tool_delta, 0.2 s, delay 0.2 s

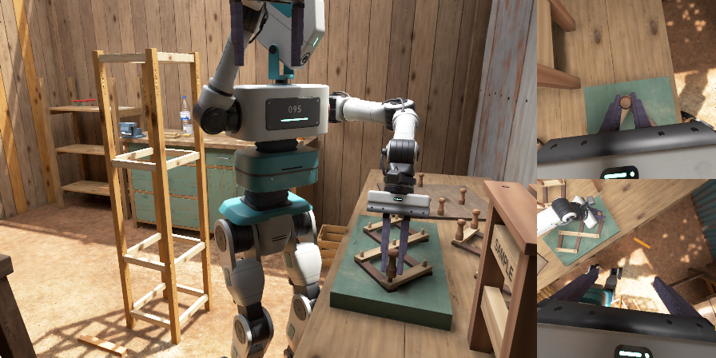R 1 -29 833, 0 100 0, -87 0 -50, 128. L 271 414 741, -12 94 -33, -94 0 34, 22. Base. Camera 515, 0 27 96, 100 1 0

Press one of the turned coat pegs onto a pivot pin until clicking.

R501500500 L502498503500499500478 B500500500
